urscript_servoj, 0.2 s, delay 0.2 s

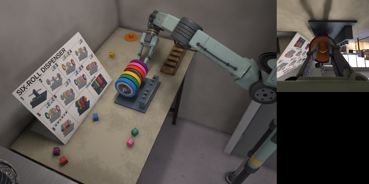R joints -20 115 127 75 83 113 34, 770 95 98, -25 79 -56, -95 -30 0, 26. Torso joints 614. Base. Camera 182 765 864, 45 -49 -74, -74 -67 -1
servoj([-0.3475, 2.0097, 2.2151, 1.3112, 1.4504, 1.9735, 0.5847])
rq_move(199)
set_torso([0.614])
set_base([0.000, 0.000, 0.0000])

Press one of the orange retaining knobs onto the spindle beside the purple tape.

servoj([-0.3409, 2.0077, 2.2151, 1.3062, 1.4488, 1.9776, 0.5828])
rq_move(165)
set_base([0.000, 0.000, -0.0019])
